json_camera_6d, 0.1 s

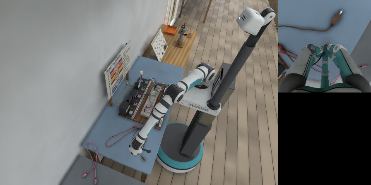R -31 463 1369, -9 51 85, -95 22 -24, 7, tips 0 -11 145, 11 -4 145, 6 8 145, -6 11 146, -12 -6 146. Base. Camera 2196, 4 -65 -76
{"arm": {"position": [-0.031, 0.463, 1.369], "rotation": [0.310, 0.830, -0.464, -0.946, 0.221, -0.237], "gripper": 0.007, "thumb": [0.000, -0.011, 0.145], "index": [0.011, -0.004, 0.145], "middle": [0.006, 0.008, 0.145], "ring": [-0.006, 0.011, 0.146], "little": [-0.012, -0.006, 0.146]}, "base": [0.000, 0.000, 0.000]}

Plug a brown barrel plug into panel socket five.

{"arm": {"position": [-0.023, 0.465, 1.372], "rotation": [0.369, 0.903, -0.220, -0.878, 0.261, -0.401], "gripper": 0.000, "thumb": [0.000, -0.008, 0.144], "index": [0.007, -0.002, 0.142], "middle": [0.003, 0.005, 0.143], "ring": [-0.003, 0.004, 0.143], "little": [-0.006, -0.002, 0.142]}, "base": [0.000, 0.000, 0.000]}
